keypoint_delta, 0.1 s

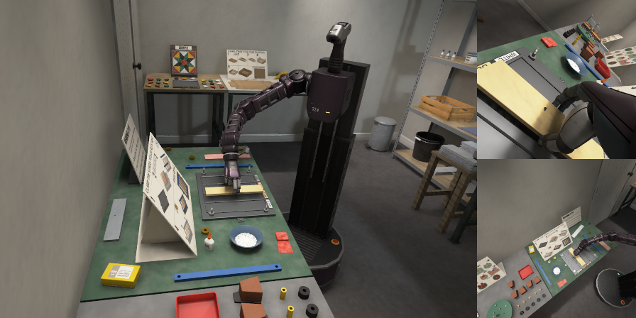R 34 717 1112, 0 100 0, 20 0 -98, 44, tips 13 12 105, 20 68 105, 6 69 105, -9 35 47, -18 35 42. Base. Camera 765, 3 46 89, 100 -7 0

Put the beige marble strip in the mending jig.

R499504504499502476493498504t503533490i498482497m499484496r500500500l500500500 B500500500
